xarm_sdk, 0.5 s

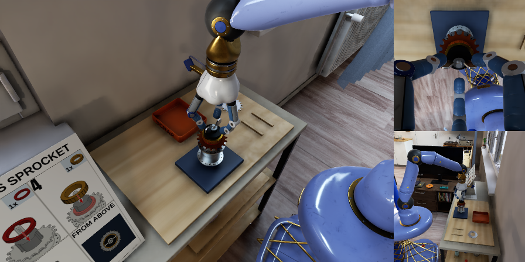R 485 82 183, 1 1 -100, -71 -71 -1, 41, tips 0 -29 146, 24 14 146, -24 14 146. Camera 311 477 635, 32 -58 -75, -86 -51 2
arm.set_servo_cartesian([485.3, 81.9, 183.2, -179.4, 0.1, -45.1])
arm.set_gripper_position(244)
arm.move_thumb(0.0, -28.7, 146.3)
arm.move_index(24.5, 14.2, 146.1)
arm.move_middle(-24.5, 14.2, 146.1)

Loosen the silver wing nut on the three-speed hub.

arm.set_servo_cartesian([485.3, 82.3, 167.8, -179.3, 0.1, -45.1])
arm.set_gripper_position(226)
arm.move_thumb(0.0, -26.2, 146.3)
arm.move_index(22.5, 13.2, 146.1)
arm.move_middle(-22.5, 13.2, 146.1)
